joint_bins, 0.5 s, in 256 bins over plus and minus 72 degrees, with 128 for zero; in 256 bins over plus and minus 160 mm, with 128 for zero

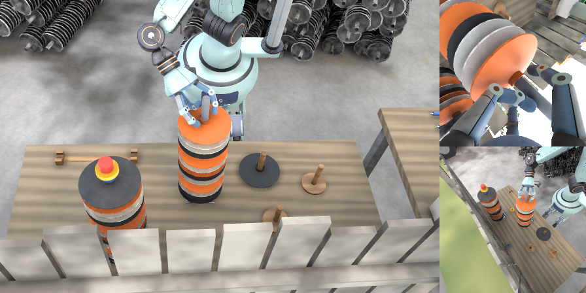R joints 40 0 114 -114 -68 67, 434 -105 397, 59 53 -61, 47 40 79, 53, tips 0 28 102, 32 19 147, -32 19 147. Torso joints 193. Base. Camera 1224 -177 1335, -59 10 -80, 7 99 7

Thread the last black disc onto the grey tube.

151 123 132 119 106 116 95 128 128 128 128 128 128 128 128 128 128 128 128 128
